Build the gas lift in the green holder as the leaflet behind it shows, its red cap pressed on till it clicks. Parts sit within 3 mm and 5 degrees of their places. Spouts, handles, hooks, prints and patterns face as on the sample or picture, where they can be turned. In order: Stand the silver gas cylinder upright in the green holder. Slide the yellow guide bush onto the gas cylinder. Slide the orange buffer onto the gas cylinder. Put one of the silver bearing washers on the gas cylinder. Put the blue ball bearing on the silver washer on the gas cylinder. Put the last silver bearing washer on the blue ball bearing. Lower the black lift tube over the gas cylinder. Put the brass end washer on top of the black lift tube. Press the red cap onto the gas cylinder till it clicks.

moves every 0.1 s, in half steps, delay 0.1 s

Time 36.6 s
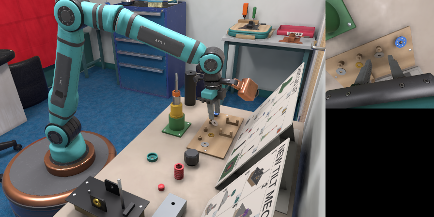C530 R546639475510599500559494581041

hold
hold
R497502500
R498508499
R500520500
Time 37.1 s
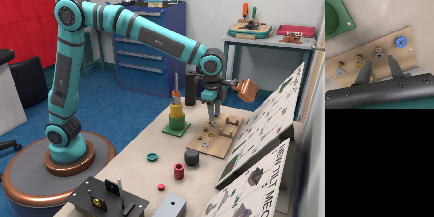C530 R546640475510599500559494581041

R502528501
R502530501
R500526500
R500520500
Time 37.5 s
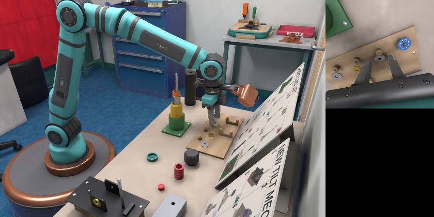C530 R546645475510599500559494581041

R499514502
hold
R497500500
hold
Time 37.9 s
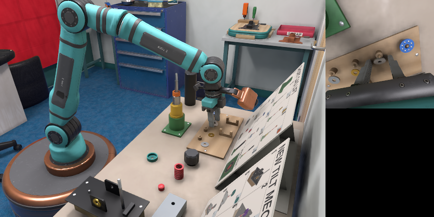C530 R546647475510599500559494581041

hold
hold
R499498502500500500460
hold
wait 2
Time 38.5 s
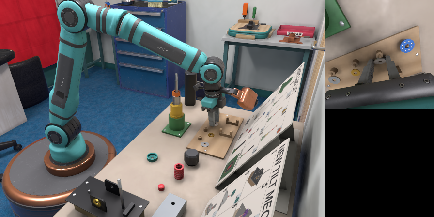C530 R546647475510599500559494581029

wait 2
R498490499
R497480500
R497462500
R494446501
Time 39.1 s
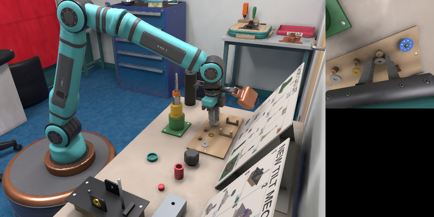C530 R546646475510599500559494581028

R487426498498500499500
R476412492495498496500
R464396491492496491500
R457386488488492486500
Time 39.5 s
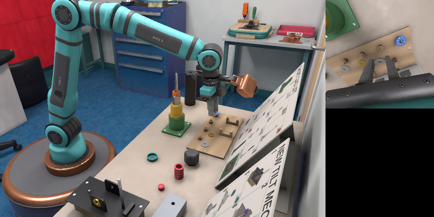C530 R544633474511599499558494581028

R451378489484490481500
R448378489483490480500
R444382491482488477500
R440386493481488476500
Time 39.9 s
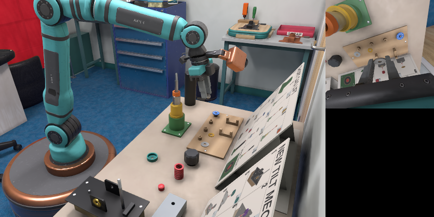C530 R534609472525596489552496585028

R432388497482488474500
R426394499482490474500
R419408505484490475500
R417428508484490478500
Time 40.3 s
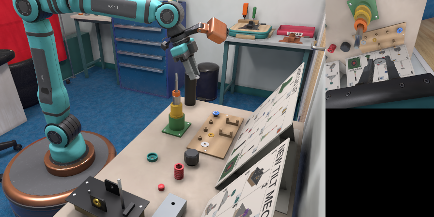C530 R523592471539590482546498589028

R423460510487492480500
R433490510491494486500
R454508505494496488500
R472514504
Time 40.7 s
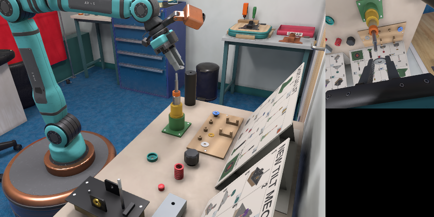C530 R510585473550583477541500591028

R487508500498498496500
R494504501
hold
hold
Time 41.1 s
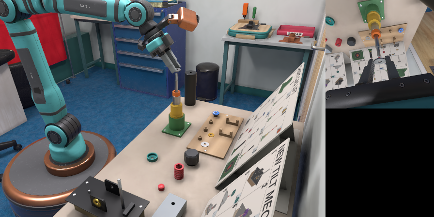C530 R508587473553582477540500592028

hold
R499504502
R499510502
R497514500
R497514500
R497514500
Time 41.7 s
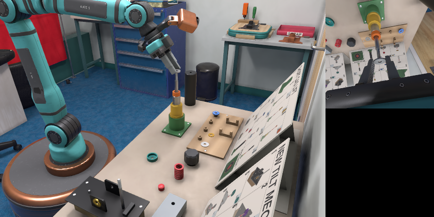C530 R508589473553582477540500591028

R499514502
R499516502
R497518500
R497520500
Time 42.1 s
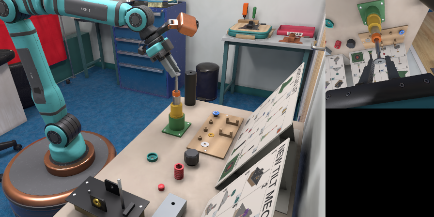C530 R508592473553582477540500591028

R497522500
R499520502
R499516502
hold
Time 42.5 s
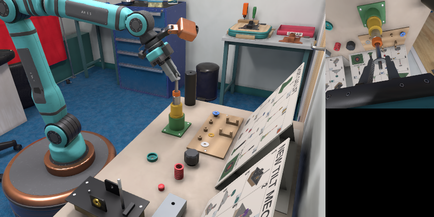C530 R508597473553582477540500591028

R497502500
hold
hold
R498500499500500500516
hold
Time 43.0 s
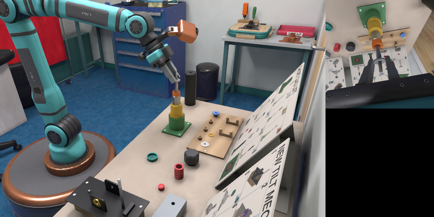C530 R507597473553582477540500591028

hold
R499498502
hold
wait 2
R497488500
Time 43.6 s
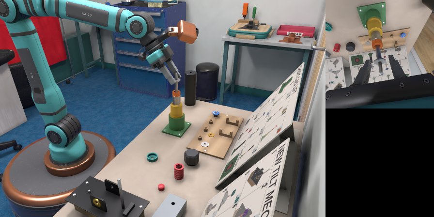C530 R508598473553582477540500591044

R497478500
R497460500
R503446500
R518438496502498501500
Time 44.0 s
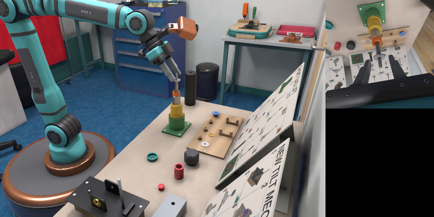C530 R508592473553582477540500591044

R539448494502498504500
R568486499502496507500
R591530508503494510497
R596568519504492511500
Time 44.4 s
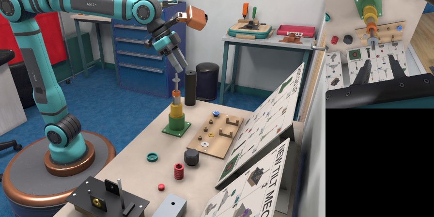C530 R516587473551584479539500592042

R590586530504490511500
R577596537504490511500
R569600544504490511500
R564604548504490511500
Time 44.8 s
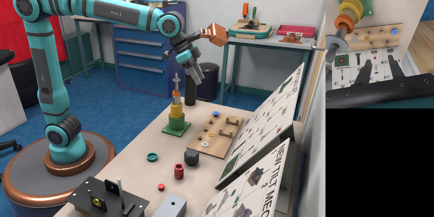C530 R532603478545588484533500594041

R559606549504490511500
R553604549504492511500
R545598546504492511500
R537586540503494510500
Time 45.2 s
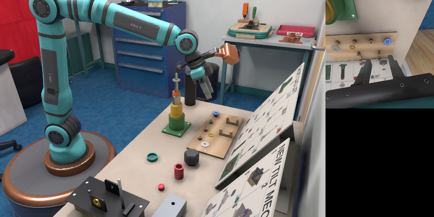C530 R543622486539591488528500596041

R527570530502494507500
R517548520502496504500
R510528513
R504512505502498501500
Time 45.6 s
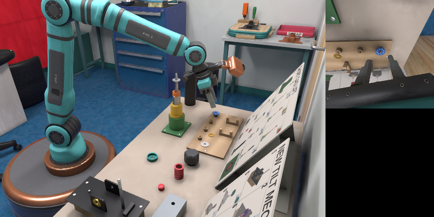C530 R549635492536593491525500597041

hold
hold
hold
R500502500
R504510498
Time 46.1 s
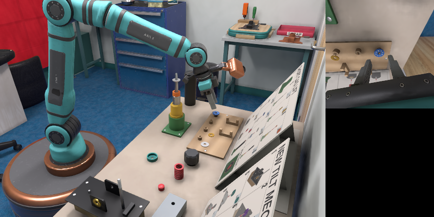C530 R549636492535593492524500597041

R508522499
R512530497
R512530497
R510526497
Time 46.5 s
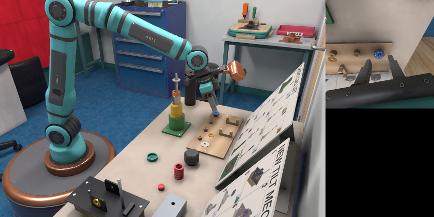C530 R551641492535593492524500597041

R506520499
R503514500
hold
hold
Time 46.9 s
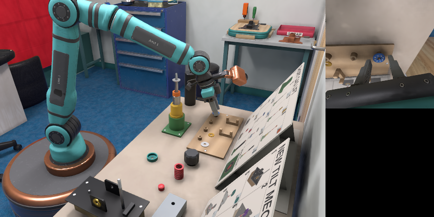C530 R552644491535593492524500597041

hold
R498496499500500500460
hold
hold
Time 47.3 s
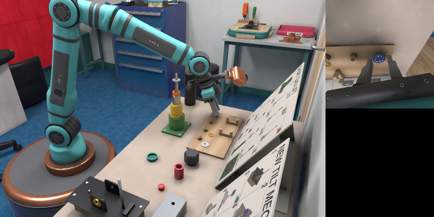C530 R552645491535593492524500597029

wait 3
R499490502
R497480500
R494462498
R489444494500502500500
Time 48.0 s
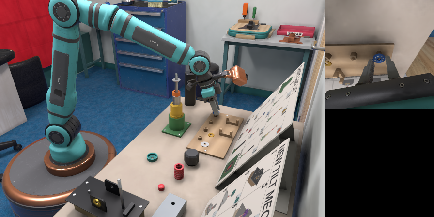C530 R552643491535593492524500597029

R480424487500506500500
R469408482500510500500
R455396477498516499500
R448388473498520499500
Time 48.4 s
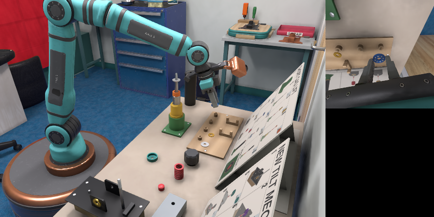C530 R549632489535593491527499596029

R442388471499522502500
R438388469499522502500
R434390468499522502500
R430394470500522500500
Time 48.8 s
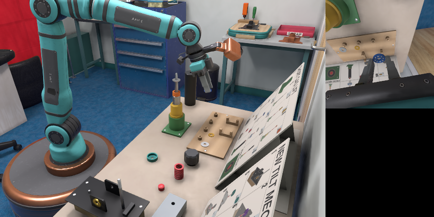C530 R538609484533593485541500591029

R424398468500522500500
R419404467500520500500
R415414469499520502500
R416430472499518502500
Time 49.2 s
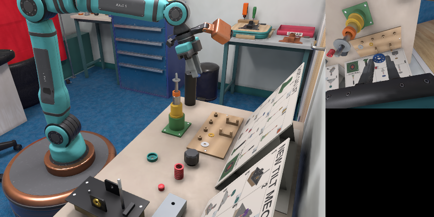C530 R526593479531593482552500586029

R422456474499516502500
R434482475500514500500
R455500484500510500500
R473508490
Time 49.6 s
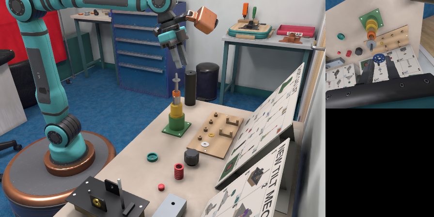C530 R511584473529593478561500579029

R488508496
hold
hold
hold
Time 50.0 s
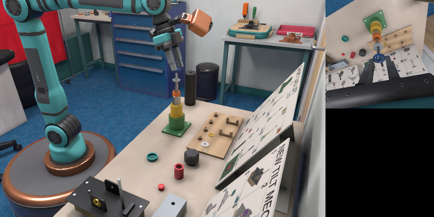C530 R509586472528593478562500578029

R496504502
R496510502
R496514502
R499514502
R499512502
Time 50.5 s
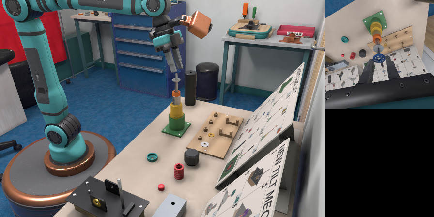C530 R508587473528593478562500578029

R499512502
R497514500
R497516500
R497518500
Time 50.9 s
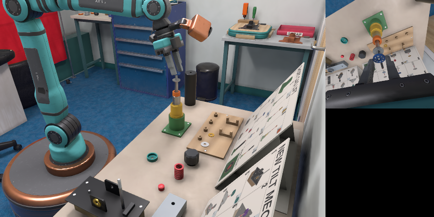C530 R509590473528593478562500578029

R499520502
R499518502
R499516502
hold
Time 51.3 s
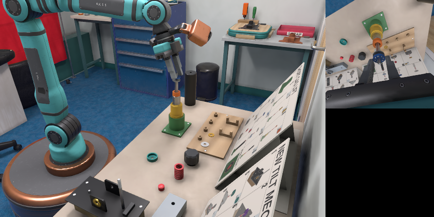C530 R509594473528593478562500578029

hold
R497498500
hold
hold
R497498500500502500516
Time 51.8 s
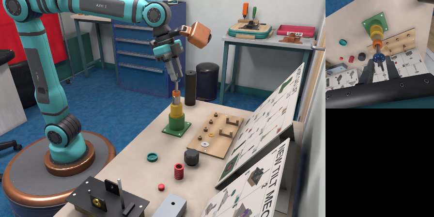C530 R508595473528593478562500578029

hold
hold
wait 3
R500490500
R500480500
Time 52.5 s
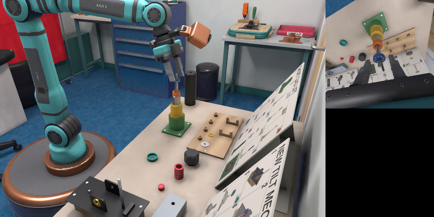C530 R508595473528593477563500578045

R499466502
R501454498
R516456482500502500500
R533470462503508502500
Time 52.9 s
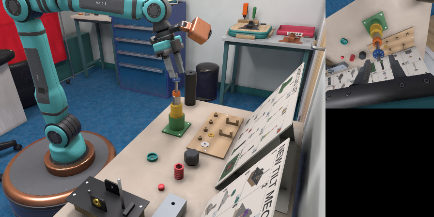C530 R509591473528593477563500578045

R549502444505518506500
R556530435508528509497
R553556435510534510500
R547570440512538511500
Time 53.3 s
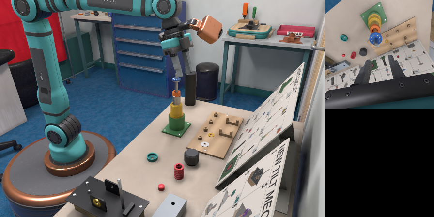C530 R516589464523595478570500571042

R539582447512538511500
R534590451514538511500
R531594455514538508500
R525596459514538508500
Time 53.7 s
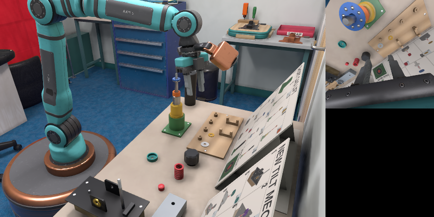C530 R525606452510598483586500550042

R523600465515538506500
R521600468515538506500
R519596472516536505500
R514588478515534504500
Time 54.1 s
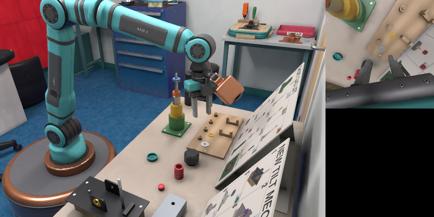C530 R529622446503599490595500531042

R510574483510528503500
R507558488509522502500
R505538494506514502500
R502524497504510501500
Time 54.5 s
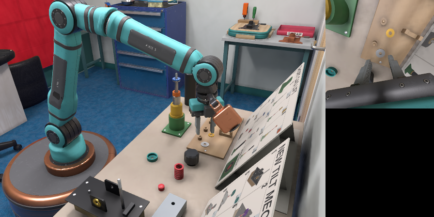C530 R532638442500600499599500511042

R500512500
hold
hold
hold
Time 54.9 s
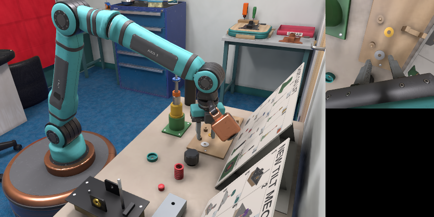C530 R532641442500600500600500508042

R499502502
R499508502
R499520502
R498528503
R498530503
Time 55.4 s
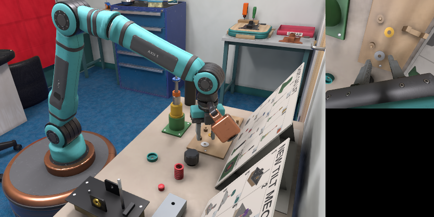C530 R532643442500600500600500508042

R499526502
R499518502
R499514502
hold
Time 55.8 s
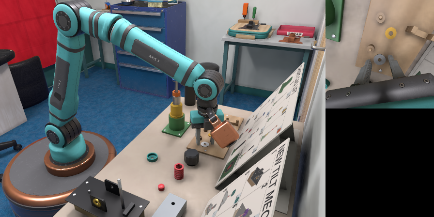C530 R532648442500600500600500508042

hold
hold
R499498502500500500460
R499498502500500500460
R499498502500500500460
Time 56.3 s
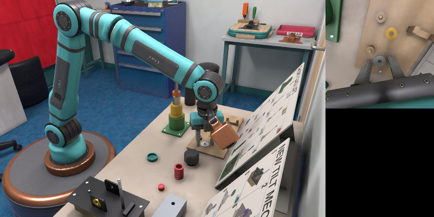C530 R532649442500600500600500508042

R497498500500500500490
R497498500500500500490
R497498500500500500490
R499498502
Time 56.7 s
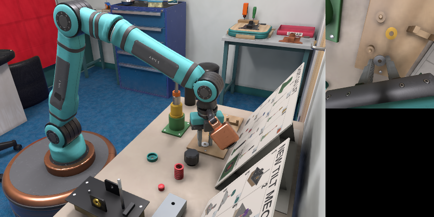C530 R532649442500600500600500508029

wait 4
R499490502
R499480502
R498462503498498499500
R495444506498496499500
R489420512500490500500
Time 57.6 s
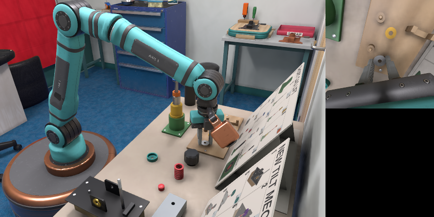C530 R532645442500600500600500508029

R485402516500480500500
R479388524500470500500
R475382531500464500500
R470378537500460500500
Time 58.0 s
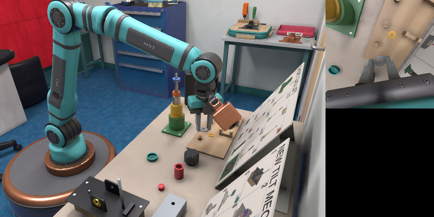C530 R530631444500600500598500519029

R467380541500460500500
R464382545500460500500
R459386549502460501500
R454392555502458501500
